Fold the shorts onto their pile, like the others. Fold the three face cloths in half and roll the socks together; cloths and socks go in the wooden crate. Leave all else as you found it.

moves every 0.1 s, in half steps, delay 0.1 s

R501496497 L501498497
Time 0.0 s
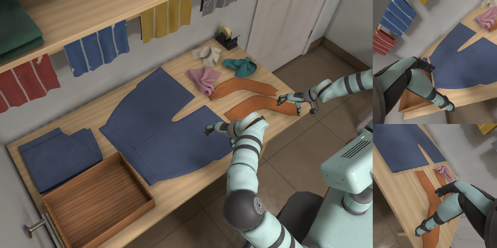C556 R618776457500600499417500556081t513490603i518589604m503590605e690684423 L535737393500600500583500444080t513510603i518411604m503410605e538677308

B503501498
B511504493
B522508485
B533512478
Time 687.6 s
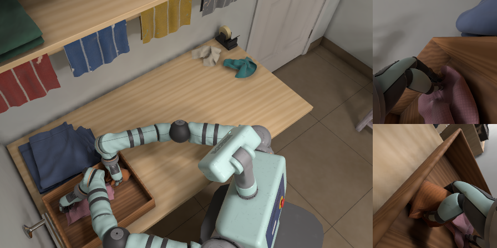C556 R431806385472595514544526414017t513520605i518551605m503549606e500763417 L388807352477596485581527551000t512470605i518458605m504458606e454752307

Rt500473498i500535497m500536498
Rt500481496i499525495
Ri500516495m500512497
Ri500511496
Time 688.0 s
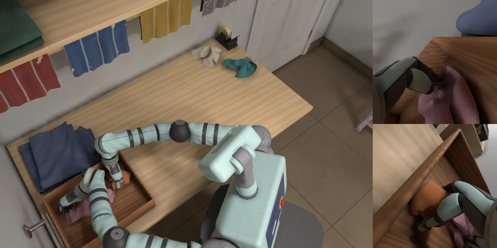C556 R431806385472595514544526414080t513493604i518585605m503586606e500763417 L388807352477596485581527551000t512470605i518458605m504458606e454752307

hold
Rm500502500
Ri500501499
hold
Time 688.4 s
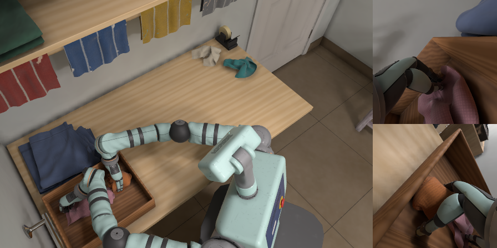C556 R431806385472595514544526414081t512489603i518595602m503591605e500763417 L388807352477596485581527551000t512470605i518458605m504458606e454752307

Ri500498501m501501500
Ri500497501
Ri500496502
Ri500496502
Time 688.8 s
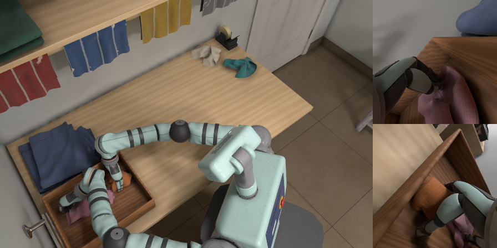C556 R431806385472595514544526414081t512489602i517593602m504591605e500763417 L388807352477596485581527551000t512470605i518458605m504458606e454752307

Ri500496502
Rm500500499
Ri501497501
hold
hold
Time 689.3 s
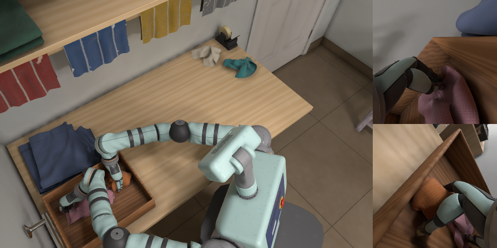C556 R431806385473595514544526414081t512489603i517590604m504591604e500763417 L388807352477596485581527551000t512470605i518458605m504458606e454752307

Rm500500501
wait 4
Ri500500501
hold
Rm499499500
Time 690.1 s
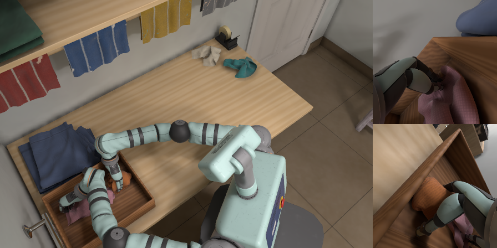C556 R431806385473595514544525414081t512489603i518590604m504591605e500763417 L388807352477596485581527551000t512470605i518458605m504458606e454752307

hold
Ri500501500
R504496503
hold
R504494500m501500500
hold
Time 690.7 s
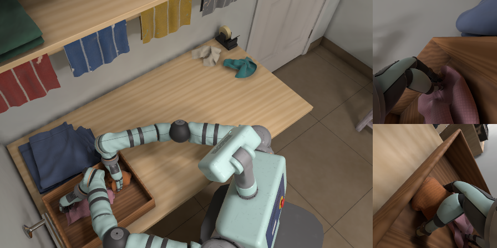C556 R431806385473595514544526414081t512489603i518590604m503590605e500763417 L388808352477596485581527551000t512470605i518458605m504458606e454752307

hold
hold
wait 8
R506482499499498498500
R509468495500498496500
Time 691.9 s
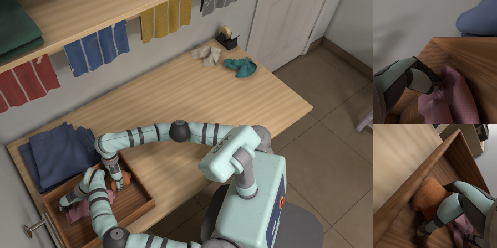C556 R431806385472595514544526414081t512489603i518590604m504590605e500763417 L388807352477596485581527551000t512470605i518458605m504458606e454752307

R511462494500500496500
R512458496497500495500
R513452500495504494500
R516450501495508494500
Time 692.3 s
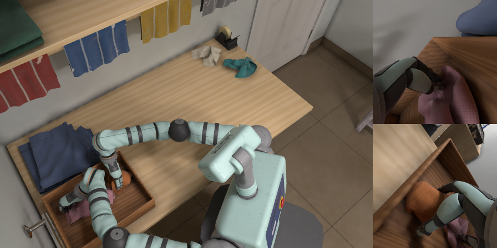C556 R432798384476596513546523414081t512489603i518590604m504590605e499758416 L388807352477596485581527551000t512470605i518458605m504458606e454752307

R518444504490514494500
R523440509487520493500
R526448511487522493500e511486542
R526460511487522493500
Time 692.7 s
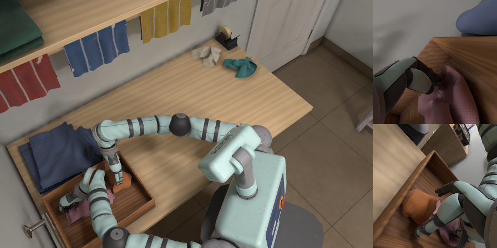C556 R436786385482598509537515408081t512489603i518590604m504590605e500754421 L388808352477596485581527551000t512470605i518458605m504458606e454752307

R524472512488526495500
R523482510490532494500
R523484510490534494500
R522486511491532496500
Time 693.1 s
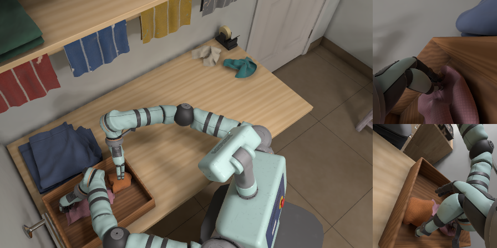C556 R441780387487599504518506402081t512489603i518590604m504590605e504755433 L388808352477596485581527551000t512470605i518458605m504458606e454752307

R522488511491532496500
R522490511493532495500
R521492509493530495500
R519492510491528496500
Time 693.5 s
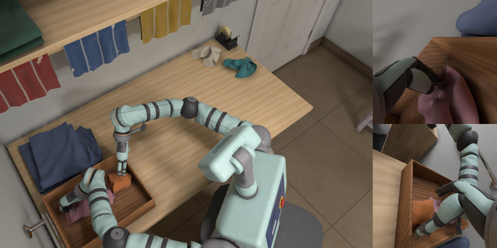C556 R445778389491600500492500400081t512489603i518590604m504590605e510757443 L388807352477596485581527551000t512470605i518458605m504458606e454752307

R517492511491528496500
R516494510493526495500
R516494510494522497500
R515496508494522497500
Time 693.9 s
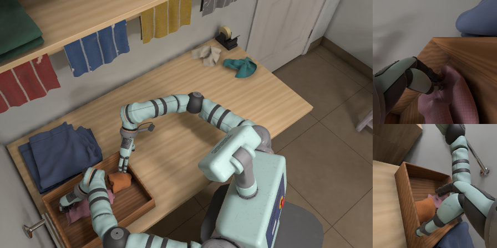C556 R449777391494600496471495405081t512489603i518590604m504590605e515758450 L388807352477596485581527551000t512470605i518458605m504458606e454752307

R513496507495520496500
R512496505496516497500
R508498503497508499500
hold
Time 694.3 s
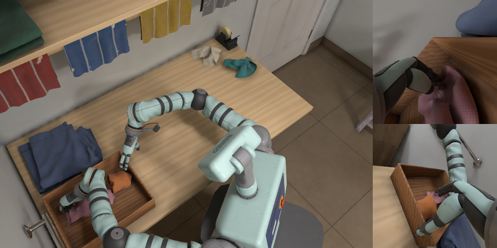C556 R451777393496600493456492410081t512489603i518590604m504590605e519758455 L388807352477596485581527551000t512470605i518458605m504458606e454752307

hold
R502496499500500500500
Lt506463480i497524486m501512492
L504496500t504473487i498515492m500506495
Lt502493496i500497499m500494498
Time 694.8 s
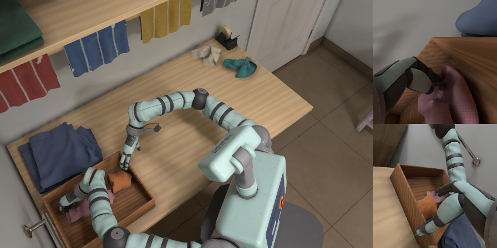C556 R452777393496600492456491411081t512489603i518590604m504590605e520758455 L388807352477596485581527551000t512470605i518458605m503458606e454752307

L505496502t501508499i500491499m501485500
L507496501t501511500i499485500m501486500
Lt501513501i499485500m501489501
L504496500t500506500i500492500m500496500
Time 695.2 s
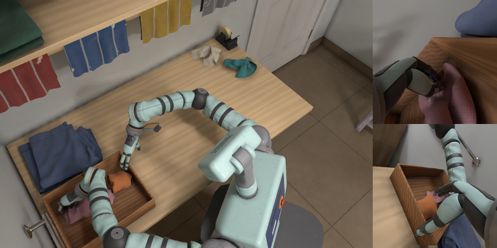C556 R452777393496600492456491411081t512489603i518590604m504590605e520758455 L389807353477596485581527551014t512474604i518449605m504445605e454752307

L505496502t500502500i500499500
Lm500501500
L504496500m500501500
hold
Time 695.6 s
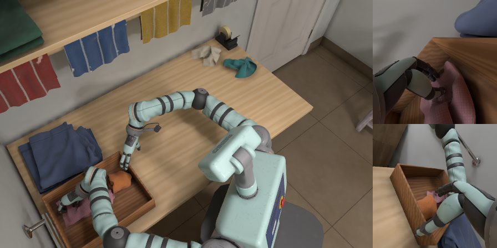C556 R452777393496600492456491411081t512489603i518590604m504590605e520758455 L389807353477596485581527551025t513480604i518442605m504442605e454752308

L504496498
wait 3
L503496496
hold
hold
Lt500499500
hold
hold
L504480500
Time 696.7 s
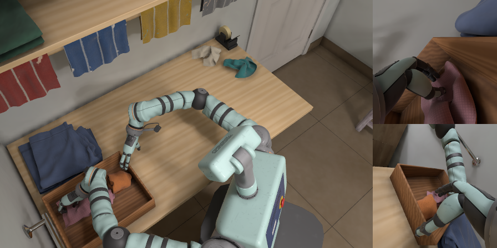C556 R452777393496600492456491411081t512489603i518590604m504590605e520758455 L389807353477596485581527551024t513479604i518442605m504442605e454752307

L508462503502500499500
L511450503503502496500
L511442503503502494500
L511438499505504493500
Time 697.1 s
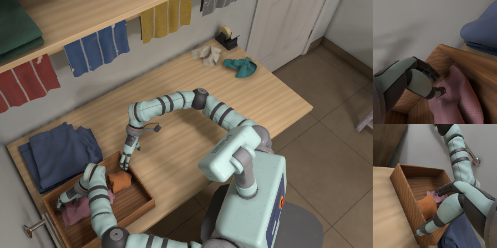C556 R452777393496600492456491411081t512489603i518590604m504590605e520758455 L390799354479597487582525551024t513479604i518442605m504442605e454748306

L512436498505506493500
L513438495504506491500
L513442495504506491500
L510450493503504494500
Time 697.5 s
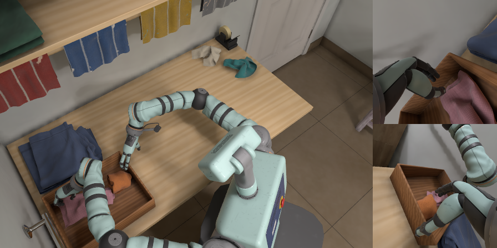C556 R452777393496600492456491411081t512489603i518590604m504590605e520758455 L393786354485598491586518548024t513479604i518442605m504442605e454741302

L508458494503504496500
L507474496501502497500
hold
hold
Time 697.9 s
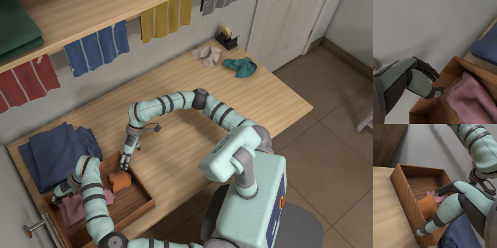C556 R452777393496600492456491411081t512489603i518590604m504590605e520758455 L394779353487599493587514547024t513479604i518442605m504442605e455737299

hold
R515496512502508499500 L515484499503502496500
R530494527502516499500 L528470501503504494500
R539492536502518499500 L538460503504504491500
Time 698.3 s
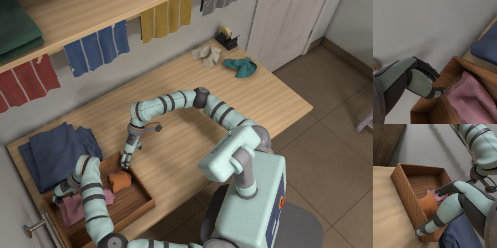C556 R453777395496600494452492413081t512489603i518590604m504590605e521758456 L396777353489599494588512546024t513479604i518442605m504442605e455736298

R544492540501520497500 L544458502506506490500
R545494542501524497500 L547460500505506488500
R545496544503526496500 L554462499506506486500
R545496544503524496500 L558466499508508485500
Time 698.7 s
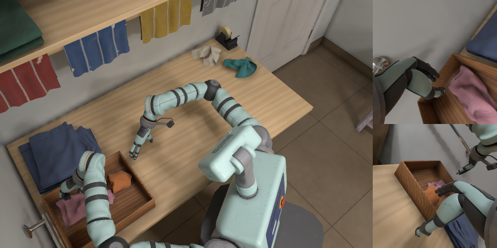C556 R463776405496600495437494422081t512489603i518590604m504590605e532756465 L406769353497600498591503542024t513479604i518443605m504442605e456730294

R545496544503522496500 L562468497507508483500
R544496540504522495500 L564474494506508481500
R540496538503520496500 L563478492508508480500
R535498533503518496500 L560480489507506483500
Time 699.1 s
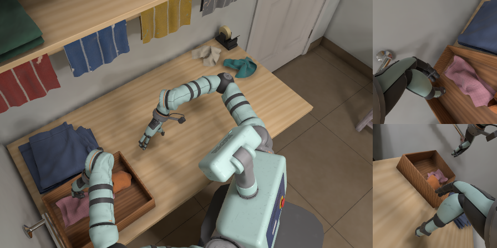C556 R472776414498600498425497434081t512489603i518590604m504590605e545752472 L420763353509599504593490536024t513479604i518443605m504442605e459725288

R532498531503516496500 L557486488505506484500
R526496525503514496500 L551490489505506484500
R521496518503512496500 L543492491504504487500
R512498510 L524494494
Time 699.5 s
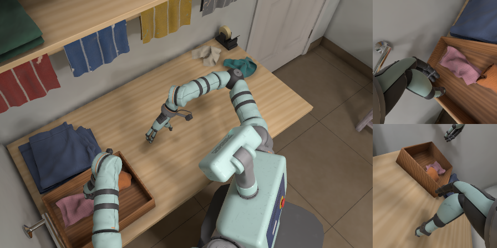C556 R479776421500600500417500444081t512489603i518590604m504590605e556749475 L432761351521598507592478531024t513479604i518443605m504442605e461721282

R504498503500502500500 L510498497
hold
hold
hold
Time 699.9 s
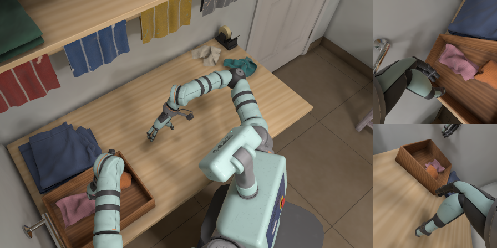C556 R480776422500600500416500446081t512489603i518590604m504590605e558748476 L434761351523597508592476531024t513479604i518443605m504442605e462720281

hold
R503496496
R500496496
hold
hold
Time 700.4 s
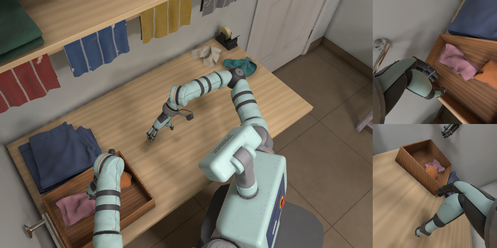C556 R479776422500600500416500446081t512489603i518590604m504590605e557748476 L434761351523597508592476531024t513479604i518443605m504442605e462720281

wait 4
Ri500499500
hold
hold
Rt500501501
hold
hold
B499498498
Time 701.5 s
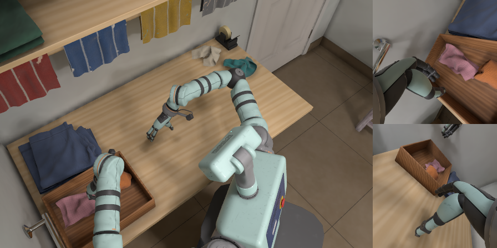C556 R479776422500600500416500446081t512489603i518589604m504590605e557748476 L434761351523597508592476531024t513479604i518443605m504442605e462720281

B496490491
B491477479
B486465468
L514490513 B482455459
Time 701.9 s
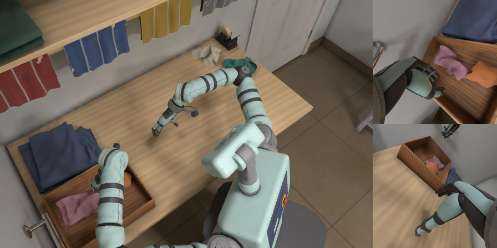C556 R487776430501600501414501449081t513490603i518589604m504590605e565748480 L438762361524597507593475526024t513479604i517443605m504442605e464720289

B479449453
B478447451
B478448452
B480452455
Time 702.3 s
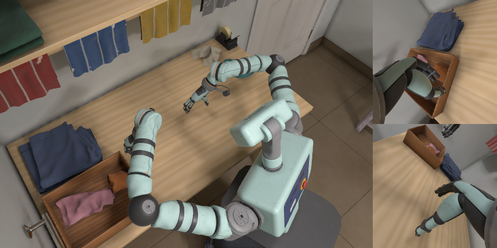C556 R521776460500600500407500462081t513490603i518589604m504590605e602748497 L463761399524597503596476513024t513479604i518443605m504442605e475720321

B483460462
B488471473
B494484485
B498492493
